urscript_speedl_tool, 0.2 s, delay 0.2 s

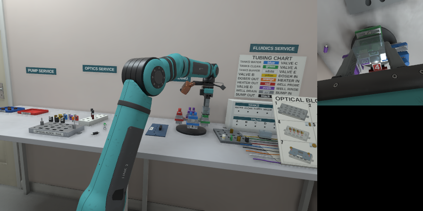R 298 161 945, 0 100 -1, -16 -1 -99, 57. Base. Camera 312, 1 17 99, 100 -5 0

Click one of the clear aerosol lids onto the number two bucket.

speedl(in_tool([-0.001, 0.002, 0.012, 0.00, 0.00, 0.00]), a=5)
rq_move(146)
set_base([0.000, 0.000, 0.00])
